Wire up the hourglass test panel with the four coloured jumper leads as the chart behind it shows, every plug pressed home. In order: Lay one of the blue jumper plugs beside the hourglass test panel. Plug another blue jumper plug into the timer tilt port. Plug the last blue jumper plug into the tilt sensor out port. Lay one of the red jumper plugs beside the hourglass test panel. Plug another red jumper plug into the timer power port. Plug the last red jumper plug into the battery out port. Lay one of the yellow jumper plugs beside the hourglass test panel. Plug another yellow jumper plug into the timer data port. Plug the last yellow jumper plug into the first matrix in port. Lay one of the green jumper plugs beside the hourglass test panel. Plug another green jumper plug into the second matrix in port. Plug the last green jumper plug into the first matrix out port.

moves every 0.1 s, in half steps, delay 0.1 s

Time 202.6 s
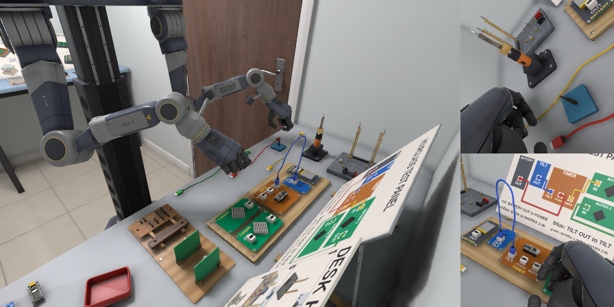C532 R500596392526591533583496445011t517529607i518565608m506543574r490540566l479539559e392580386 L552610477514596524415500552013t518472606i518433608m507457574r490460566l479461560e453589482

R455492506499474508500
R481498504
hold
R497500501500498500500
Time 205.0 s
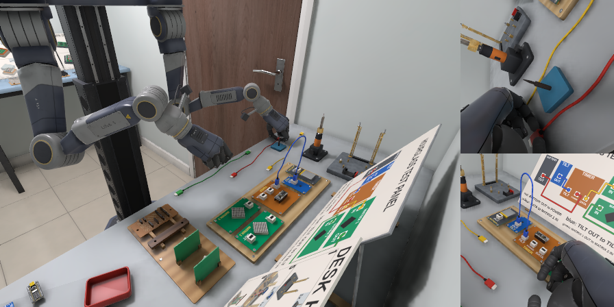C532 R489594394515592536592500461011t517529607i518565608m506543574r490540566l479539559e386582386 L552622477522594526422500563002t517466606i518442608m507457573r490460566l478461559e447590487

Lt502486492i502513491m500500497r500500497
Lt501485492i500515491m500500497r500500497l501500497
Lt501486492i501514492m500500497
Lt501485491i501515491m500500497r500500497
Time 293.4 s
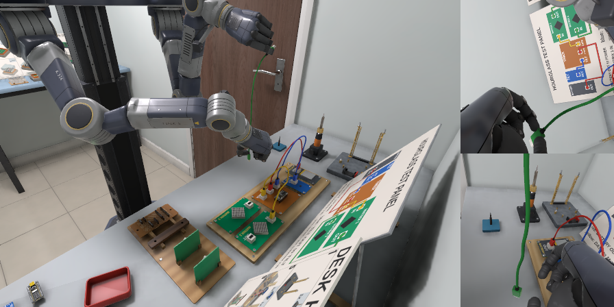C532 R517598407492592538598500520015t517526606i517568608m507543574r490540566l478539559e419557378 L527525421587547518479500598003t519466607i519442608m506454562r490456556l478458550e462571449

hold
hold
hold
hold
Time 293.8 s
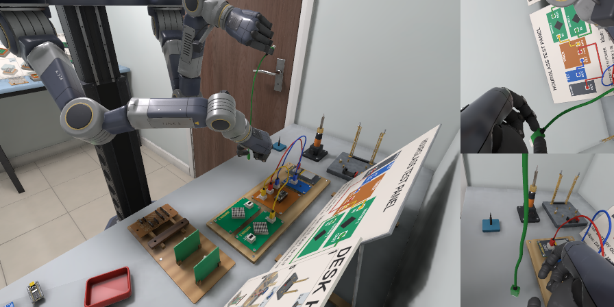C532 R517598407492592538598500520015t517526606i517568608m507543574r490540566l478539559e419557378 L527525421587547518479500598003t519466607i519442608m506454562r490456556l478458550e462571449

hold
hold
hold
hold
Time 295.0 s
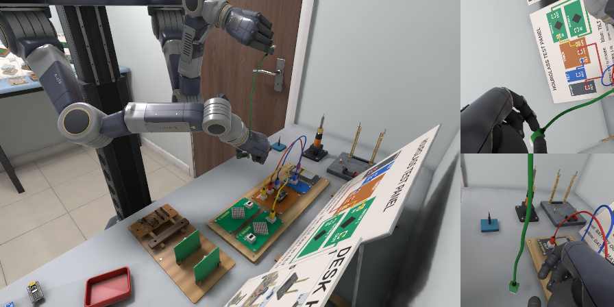C532 R516600408496592539599497516012t517528606i517567607m507543573r490540565l479539559e416560378 L527525421587547518479500598003t519466607i519442608m506454562r490456556l478458550e462571449

R493512519501506496500m500500501r500500501
R493510523
R494504517
hold
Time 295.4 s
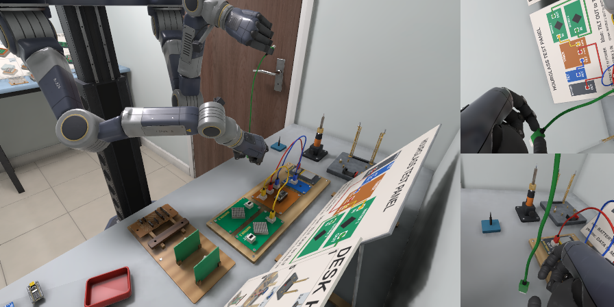C532 R515603412499591540599495513013t517527606i517567608m506543574r490540566l479539559e413564379 L527525421587547518479500598003t519466607i519442608m506454562r490456556l478458550e462571449

hold
hold
R500498500509502499500
R500498500517504500500
R497500501513502501500
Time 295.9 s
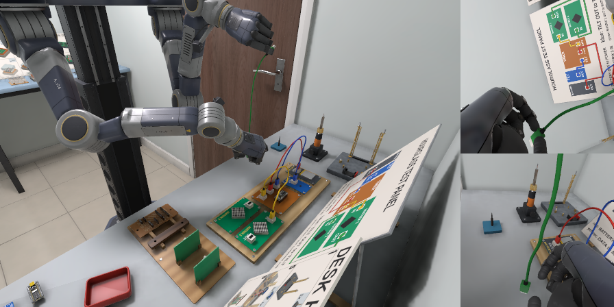C532 R515603413499590543599495512013t517527606i517567608m506543574r490540566l479539559e412565380 L527525421587547518479500598003t519466607i519442608m506454562r490456556l478458550e462571449

hold
hold
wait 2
R496500509503500499500t501504500i501496500
R495502519504500500500t501505500i501495500
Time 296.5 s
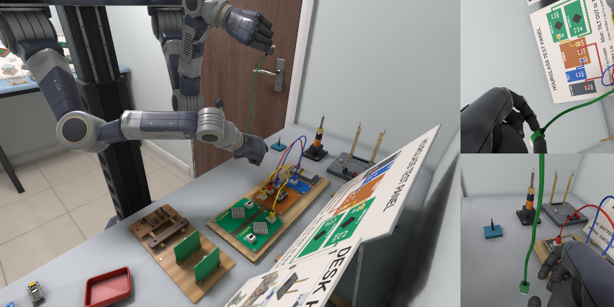C532 R515603413500588548599494511013t517527606i517567608m506543574r490540566l479539559e412566380 L527525421587547518479500598003t519466607i519442608m506454562r490456556l478458550e462571449

R493502523506500502500
R495500519i500495500
R498498512502500501500i500495500
Rt499501500i500495500
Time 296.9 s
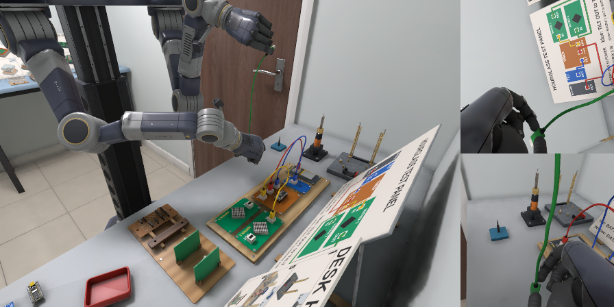C532 R514603417499586551599495511006t518532606i518562608m506543574r490540566l479539559e412567382 L527525421587547518479500598003t519466607i519442608m506454562r490456556l478458550e462571449

Rt500502500i501495500
Rt500503500i501495500 Lt499491496i501509494
Rt500504500i501495500
Ri500495500
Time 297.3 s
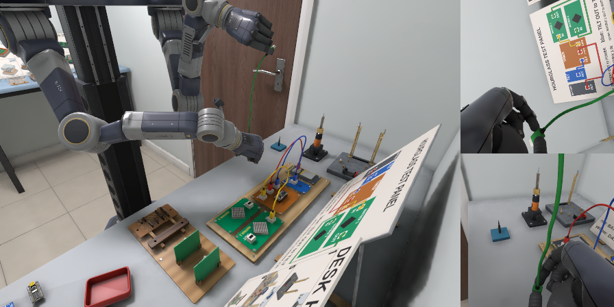C532 R514603418499586551599495511001t518534606i519556608m506543574r490540566l479539559e412567382 L527525421587547518479500598003t519466607i519442608m506454562r490456556l478458550e462571449

Rt500503498i500496497r500500499
Rt501511493i502490492m500500497r500500497l500500498
R496498500500502500500t503517488i504484487 L499500504499500502500
R492488493496508499500t503518489m500500497r500500497l501500497e490500488 L502512516493498508500
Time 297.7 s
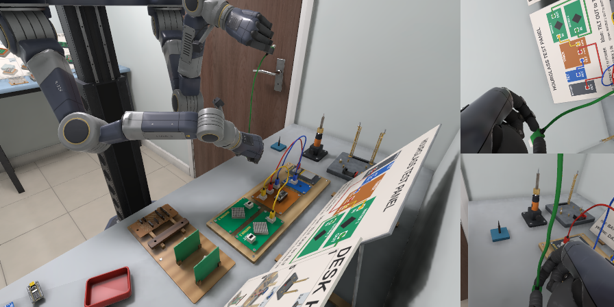C532 R514603418499586551599495511000t517535606i519554608m507543574r490540565l479539559e412567382 L527525421587547518479500598003t518466607i518442608m506454562r490456556l478458550e462571449

R489476483492514499500t503520488i504482487m500500497r500500497 L507526533487494517500
R488468481491516501500m500500497r500500497l501501498 L508534541484490520500
R486468480489518502500m500500497r500500497l500500498 L509536544481490521500
R483464477487522501500m500500497r500500497l500500498 L511542549480490524500
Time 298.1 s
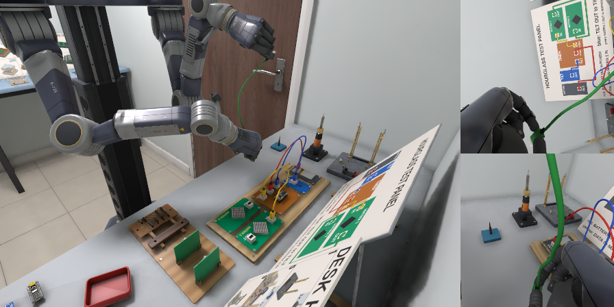C532 R513599414504588547600495502000t518535606i519554608m507543569r490540562l479540556e408567379 L528531427580557517475506597003t518466607i518442608m506454562r490456556l478458550e462572451

R483458472487526501500 L512548552476488529500
R482454469485528501500m500500497r500501497l500501498 L512556554473486532500
R482448468480530501500 L512560554472484534500
R481444467480534503500 L509568549468482539500e487514517
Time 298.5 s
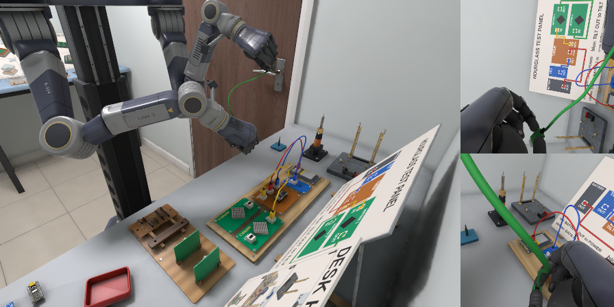C532 R510590407511593536598495483000t518535606i519554608m507543566r490540559l479540554e405567375 L530542438565575511464517592003t518466607i518442608m506454562r490456556l478458550e462576455

R481440467478536502500m500501498r499501499l500501498 L505574543465480542500
R482436469476538502500e522472487 L498578527464480544500
R483434472476538502500e533462487 L491582512463480546500
R486434475473524505500m500501499r500501499 L484584492463480546500
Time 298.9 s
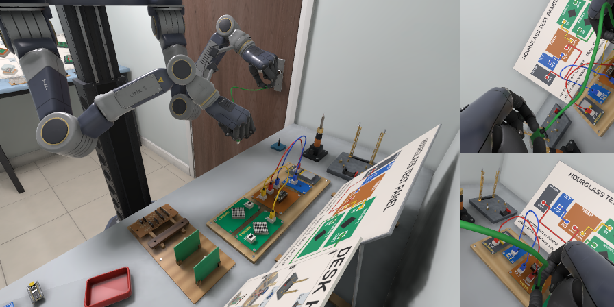C532 R506578399518597516590490458000t518536606i519554608m507544564r490541557l478541551e407563373 L531560446537593496444525579003t518466607i518442608m506454562r490456556l478458550e458580460

R486434480470508512500 L478586474461480545500
R489434485469500514500 L470584456462480543500
R492438488470498512500 L463580445465482542500e436524555
R493444491472500513500 L460574436468482539500t500489495i502510494
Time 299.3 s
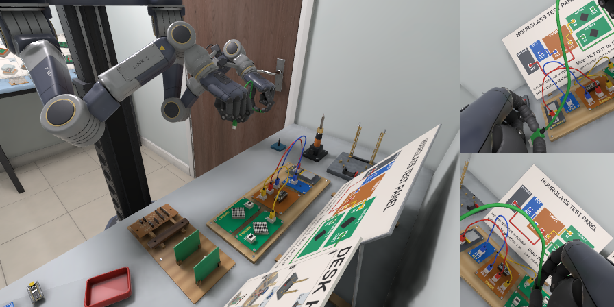C532 R503563393513599493586485451000t518536606i519554608m507545563r490542556l478542551e416552370 L525579439506596471425523561003t518466607i518442608m506454562r490456556l478458550e446586469

R494448493474500512500 L461570429469484535500t501487493i503512492
R495454496477500510500 L462564432473486532500t501485492i503514491
R496458499479500509500 L463556435476486529500t501483491i503515490
R496464499483500506500e519460501 L465550440477486526500t502482489i504517488
